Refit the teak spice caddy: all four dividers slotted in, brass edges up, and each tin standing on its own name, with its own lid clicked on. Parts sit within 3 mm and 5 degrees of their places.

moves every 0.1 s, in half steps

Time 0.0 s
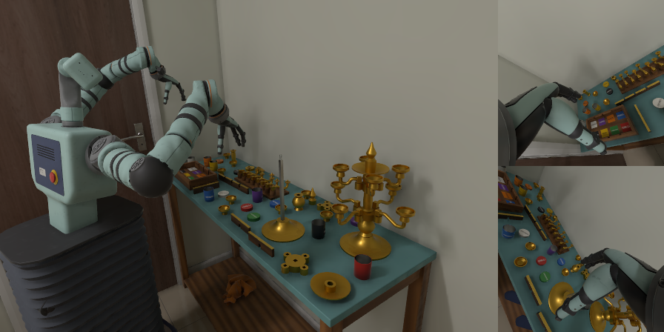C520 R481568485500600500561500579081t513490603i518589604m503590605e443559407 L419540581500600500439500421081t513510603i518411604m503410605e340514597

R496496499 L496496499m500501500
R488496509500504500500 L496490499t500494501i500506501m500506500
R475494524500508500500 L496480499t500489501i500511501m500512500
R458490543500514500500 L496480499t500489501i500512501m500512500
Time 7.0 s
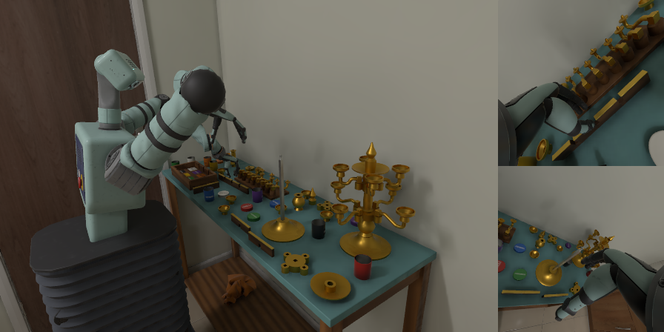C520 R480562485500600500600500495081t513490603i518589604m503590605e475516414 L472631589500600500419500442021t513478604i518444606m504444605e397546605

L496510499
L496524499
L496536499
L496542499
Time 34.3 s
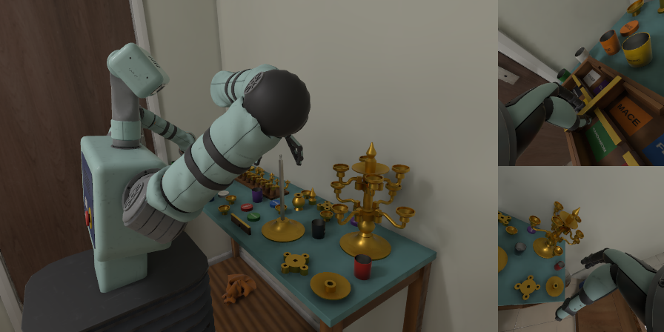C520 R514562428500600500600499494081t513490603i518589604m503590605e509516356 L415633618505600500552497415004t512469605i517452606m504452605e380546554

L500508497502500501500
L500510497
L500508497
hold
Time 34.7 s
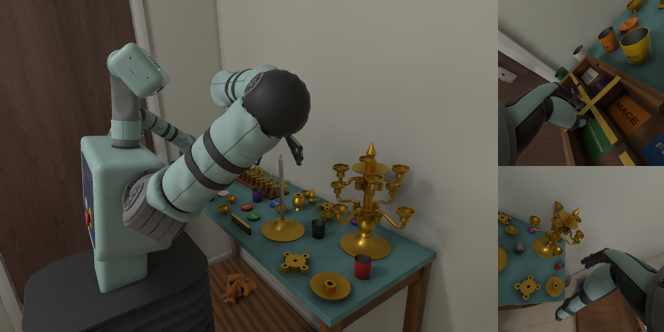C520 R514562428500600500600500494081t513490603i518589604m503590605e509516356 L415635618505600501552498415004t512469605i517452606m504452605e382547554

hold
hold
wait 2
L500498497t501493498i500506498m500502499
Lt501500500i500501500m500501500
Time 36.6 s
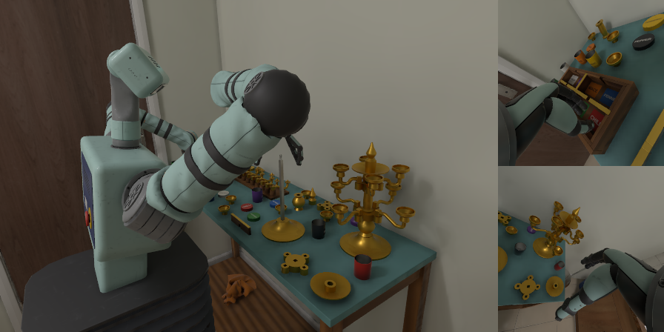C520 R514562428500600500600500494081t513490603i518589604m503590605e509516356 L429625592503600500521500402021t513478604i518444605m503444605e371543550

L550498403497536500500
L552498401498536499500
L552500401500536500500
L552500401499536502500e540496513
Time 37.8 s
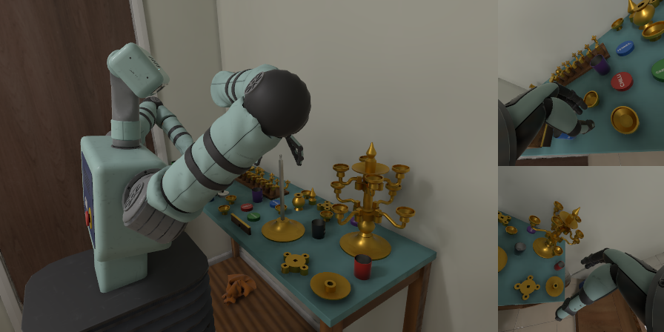C520 R514562428500600500600500494081t513490603i518589604m503590605e509516356 L463625529501600499444500417021t513478604i518444605m503444605e404543555

L549498404500536500500
L549498404498536499500e598502476
L548498406498534499500e597500468
L546500412500532500500e584512468
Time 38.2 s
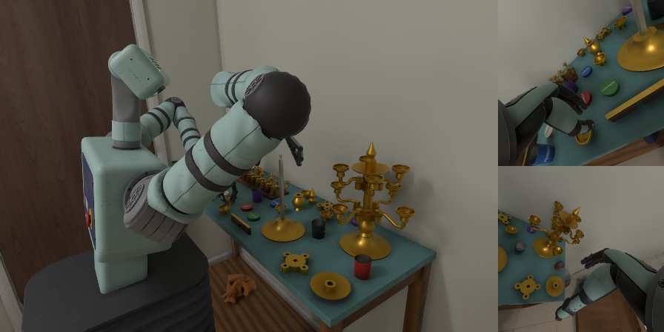C520 R514562427500600500600500494081t513490603i518589604m503590605e509517356 L475626509500600500424500435021t513478604i518444605m503444605e426544550

L540504423500530500500e570512470
L523516450498520499500e546522479
L510524480
L502516497
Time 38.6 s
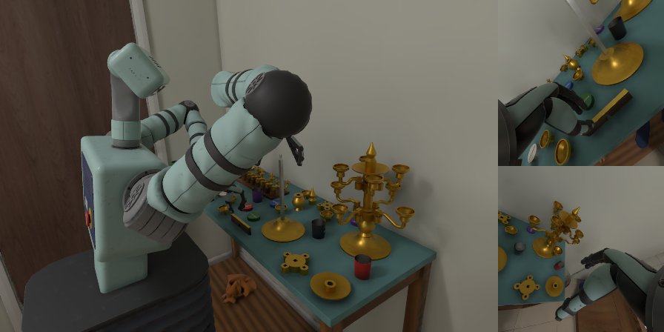C520 R514562427500600500600500494081t513490603i518589604m503590605e508516356 L481629497500600500415500447021t513478604i518444605m503444605e438548545

L497504500500500500500
hold
L497498500
hold
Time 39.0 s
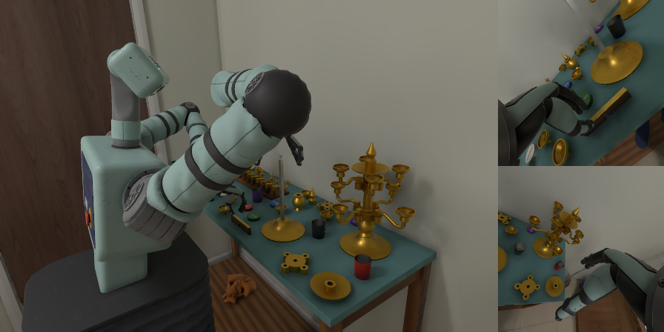C520 R514562427500600500600500494081t513490603i518589604m503590605e509516356 L481630497500600500415500447021t513478604i518444605m503444605e438549546

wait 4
L497498500
hold
hold
hold
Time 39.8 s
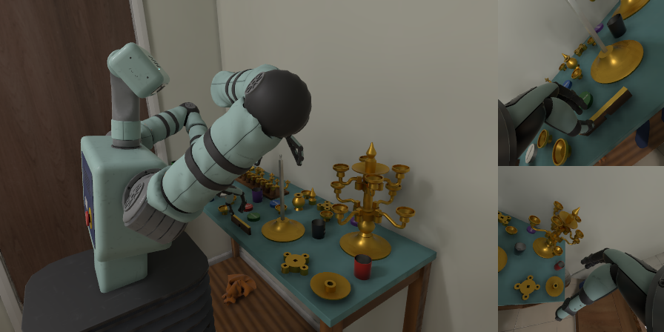C520 R514562427500600500600500494081t513490603i518589604m503590605e509516356 L481630498500600500415500447021t513478604i518444605m503444605e438549546

L497510500
L498526503
L498534503
L497534500
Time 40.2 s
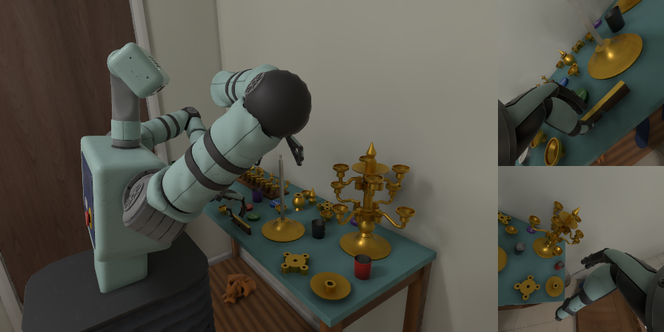C520 R514562427500600500600500494081t513490603i518589604m503590605e509516356 L481637498500600500415500447021t513478604i518444605m503444605e438554546

L497524498
L498514499
hold
hold
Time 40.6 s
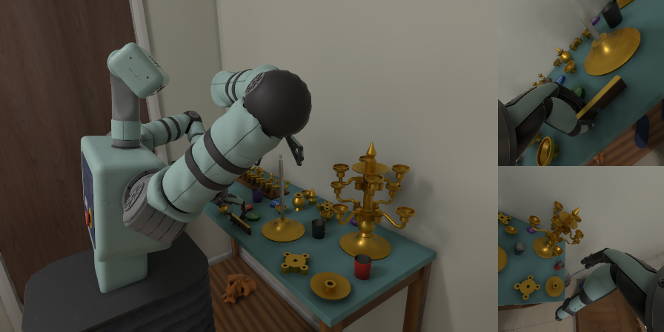C520 R514562427500600500600500494081t513490603i518589604m503590605e509516356 L481640498500600500415500447021t513478604i518444605m503444605e439558546

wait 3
Lt500496500i500504500m500506500
hold
Lt500496500i500504500
Lt500496500i500504500m500506499
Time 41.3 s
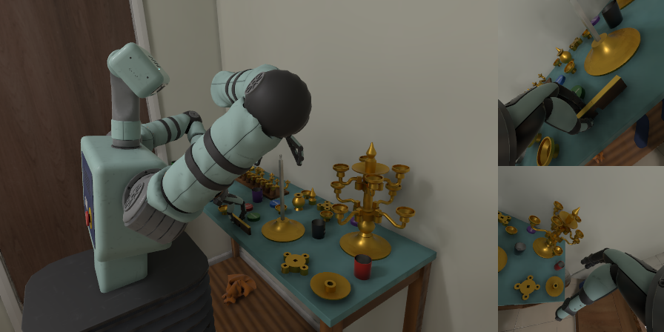C520 R514562427500600500600500494081t513490603i518589604m503590605e509516356 L481640498500600500415500447013t513474604i518448605m503449605e439558546

Li500504500m500506499
Lt500497500i500504500m500505500
Lt500500501i500504500m501500500
Lt500501500i500505500
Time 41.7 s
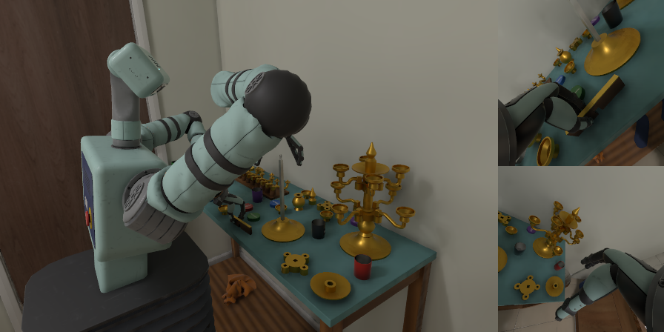C520 R514562427500600500600500494081t513490603i518589604m503590605e509516356 L481640498500600500415500447008t513473605i518452605m503453605e439558546

Li500505500
Lt500494498i500502499m500502499
Lt501488497i499503498m500504499
Lt501483495i499506497m500506498
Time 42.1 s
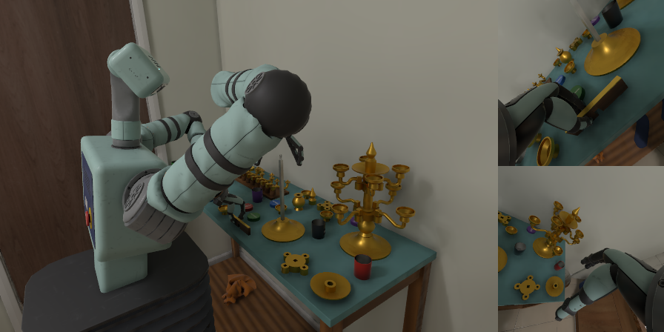C520 R514562427500600500600500494081t513490603i518589604m503590605e509516356 L481640498500600500415500447005t513471604i518453605m504453605e439558546

L498488499t502486495
L498468499t501487496i500509497
L489454514500494500500i500509496
L473450542501484498500t501488496e456452519
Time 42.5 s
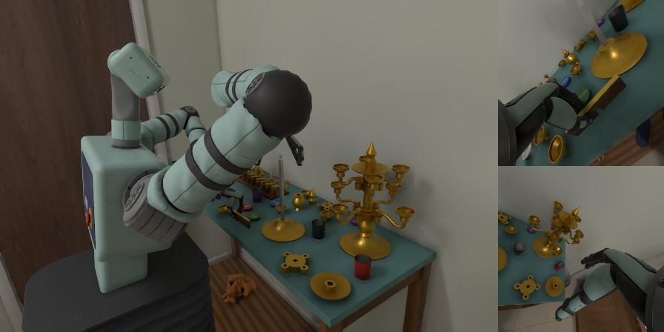C520 R514562427500600500600500494081t513490603i518589604m503590605e509516356 L479633501500600500417500444004t513470604i518453605m504454605e436553547

L461456566502476497500
L454470581502470497500
L452480584504468498500e438450513
L455484576504470498500e484398475
